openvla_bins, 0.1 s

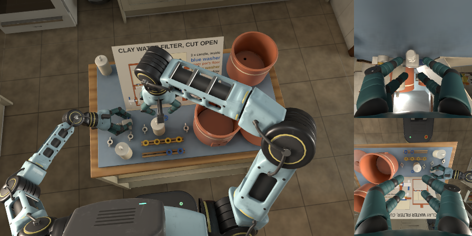R -47 -37 776, 0 32 95, -99 10 -3, 34, tips 19 -25 131, 19 25 131, -19 25 131, -19 -25 131. L -216 14 1134, 80 5 59, -18 -93 32, 37, tips 19 26 131, 19 -27 131, -19 -18 131, -19 18 131. Base. Camera 1941, 0 -32 -95

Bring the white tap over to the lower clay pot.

128 128 128 128 128 128 81 128 128 128 128 128 128 128 128 128 128 128 128 128 128 128 128 128 128 84 128 128 128 128 130 128 128 127 128 128 129 128 128 128 128
